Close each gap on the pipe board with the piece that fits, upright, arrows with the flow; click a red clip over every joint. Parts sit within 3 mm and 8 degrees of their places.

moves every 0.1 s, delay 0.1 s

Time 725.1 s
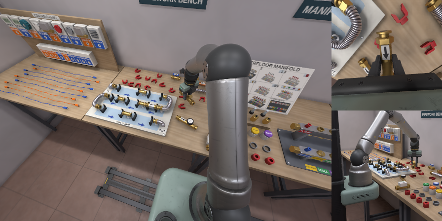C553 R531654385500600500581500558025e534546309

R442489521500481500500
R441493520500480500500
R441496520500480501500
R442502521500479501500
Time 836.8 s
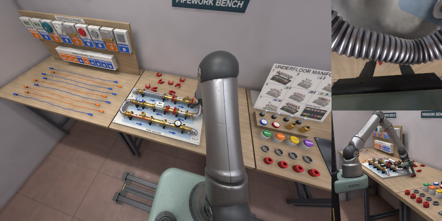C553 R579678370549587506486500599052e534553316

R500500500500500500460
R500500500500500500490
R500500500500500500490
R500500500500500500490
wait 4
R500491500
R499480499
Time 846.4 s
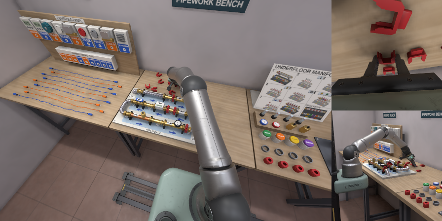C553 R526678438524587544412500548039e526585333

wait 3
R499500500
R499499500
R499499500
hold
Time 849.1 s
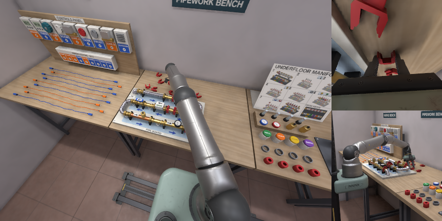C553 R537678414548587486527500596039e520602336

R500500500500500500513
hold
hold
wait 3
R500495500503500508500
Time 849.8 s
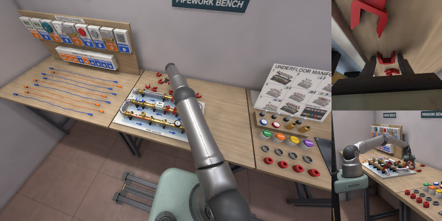C553 R537678414548587486527500596052e520602336

R500490500506500518500
R501489500508500526500
R500495500508500532500e547453491
R500496500509500534500e557463491
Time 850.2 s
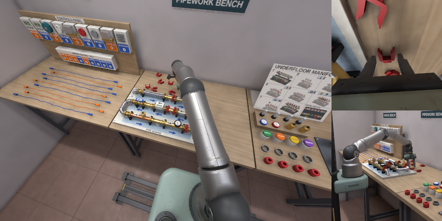C553 R537675414526596493527499596052e527586334

R499496500510500534500e561474491
R498497501510500535500
R500498501510500535500
R501499500510500534500
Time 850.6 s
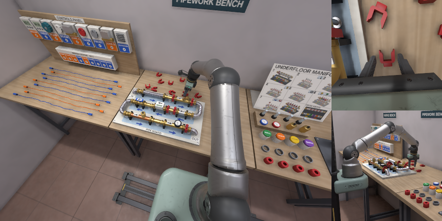C553 R536673414475596507527500596052e554574330

R500500500509500534500
R501501501508500529500
R501501501506500521500
R500500500503500512500
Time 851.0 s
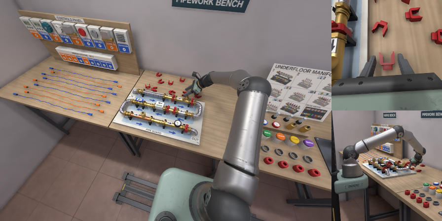C553 R536673414434572519527500596052e580583326

hold
hold
hold
R500505500500501500500
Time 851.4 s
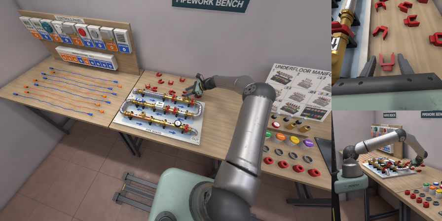C553 R537673414427565521527500596052e585587325

R500509500
R500509500
R500506500
R500503500
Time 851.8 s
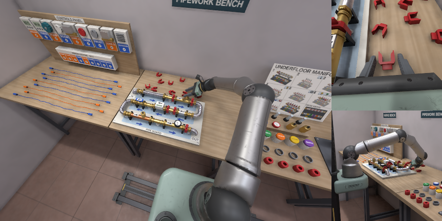C553 R536676414427564522528500596052e585589326

hold
hold
R500500500500500500460
R500500500500500500460
R500500500500500500460
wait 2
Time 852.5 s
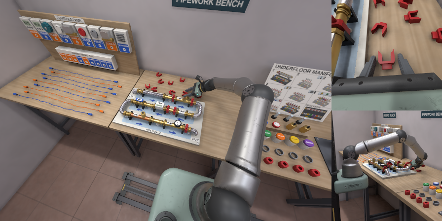C553 R537677414427564522528500596052e585589326

R500500500500500500460
R500500500500500500490
R500500500500500500490
R500500500500500500490
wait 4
R500492500
R499482499
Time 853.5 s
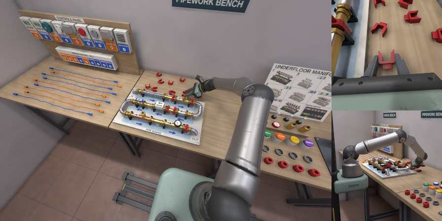C553 R536676414427564522528500596039e585589326

R497474498500500498500
R492470495498500495500
R482467489495500486500
R473465483493500477500
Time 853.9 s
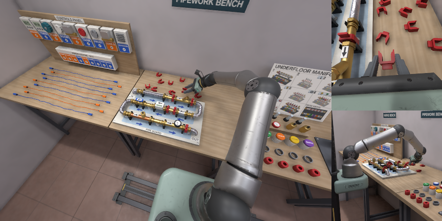C553 R534665412431570520529500596039e582580324

R465468479492499472500
R461472477491499471500
R459477475491500471500
R457482472492500471500
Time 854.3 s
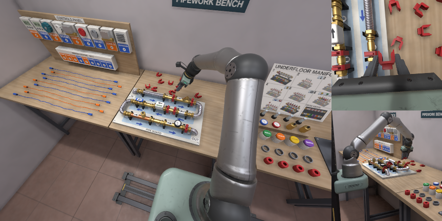C553 R518651403465593510528500596039e555556318

R455487472492500471500
R454491472492500471500e437503492
R453497471491500470500
R454502471491500469500
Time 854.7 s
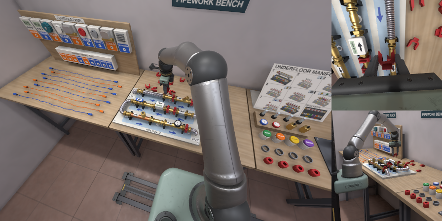C553 R499646390507600498528500596039e525552313

R455509473491500468500
R460514476491500469500
R470516482492500474500
R481515487494499480500
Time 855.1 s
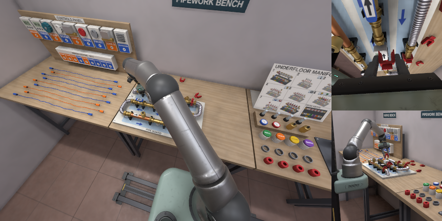C553 R480650379551585486528499596039e498569313

R491510493496500489500
hold
hold
hold
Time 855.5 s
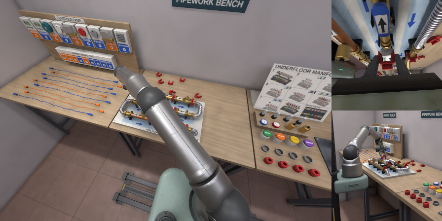C553 R477653377562576482528500596039e488583315

R500513500
R500525501
R500525501
R500519500
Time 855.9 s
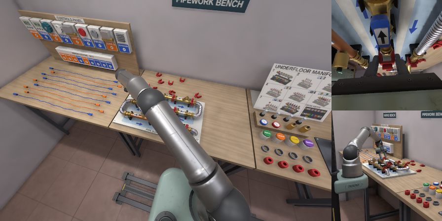C553 R477660377562576482528500596039e488586316

R500514499
R500512500
R500511500
R500513500
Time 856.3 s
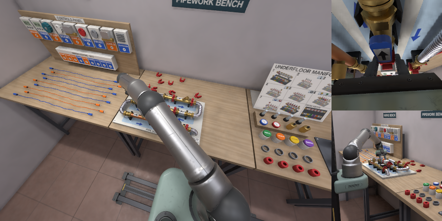C553 R477665377563576482528500596039e487589317

R500514500500499501500
R500512501
R500507501
R500502501
R500500501
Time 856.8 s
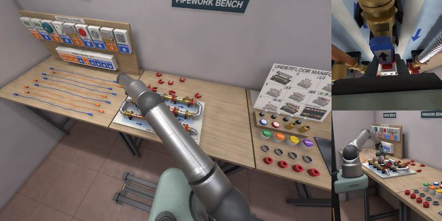C553 R477665377563576482528500596039e487590317

hold
hold
R500500501500499501510
R500500501500499501509
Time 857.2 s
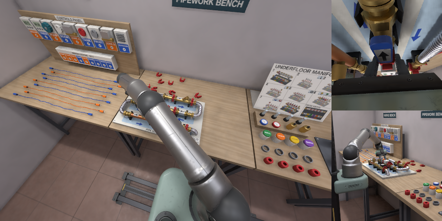C553 R477665377562576482528499596039e487589316

hold
hold
hold
hold
R500493500
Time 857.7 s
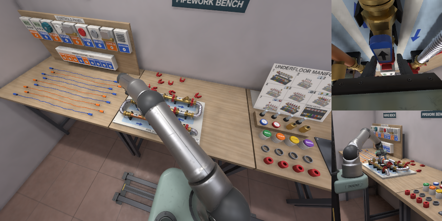C553 R477665377562577483527500596048e487588316

R500484500
R501475501
R503470505500498500504
R513469517500491499500
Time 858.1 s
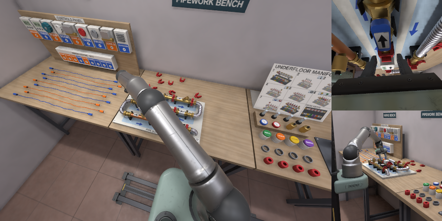C553 R477658377562577483527500596048e488585315

R522473530500483498500
R530481540500477498500
R535490547501474498500
R538497551501475499500e520489508
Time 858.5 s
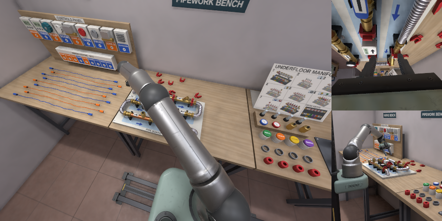C553 R486647389566575498504500600052e492578315

R538502551501476499500e522493511
R537507551501477499500e521499512
R536509550501478499500e521503513
R536512549501479499500e523505514
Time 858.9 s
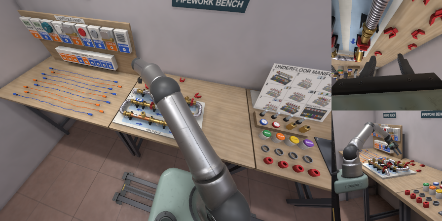C553 R502647412563574523467499595052e501576320

R536514548501479499500
R535515549502479499500
R535516549502478499500
R534519547501476499500
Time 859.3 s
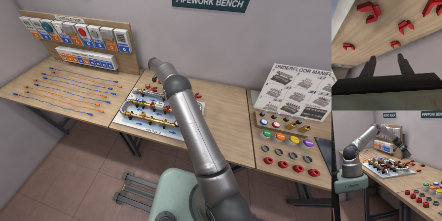C553 R518652433554573542439499579052e511580326

R533519545501476499500
R527517537501478499500
R519514526501481499500
R509508514501489500500
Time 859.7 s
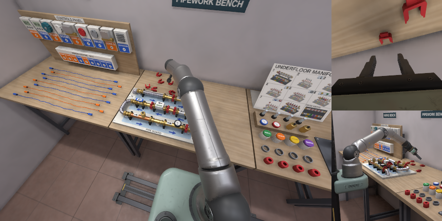C553 R532660452538571559416500554052e525588333

hold
hold
hold
R500514500
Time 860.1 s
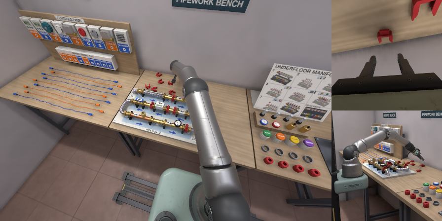C553 R535662456532571563411500546052e529589335

R500526500
R500530500
R500524500
R500519500
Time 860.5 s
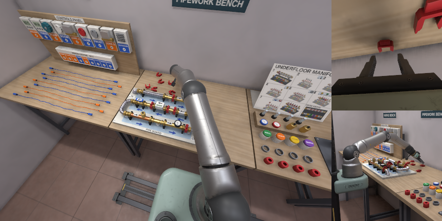C553 R535671456532571563411500546052e528595336

R500514500
R500507500
hold
hold
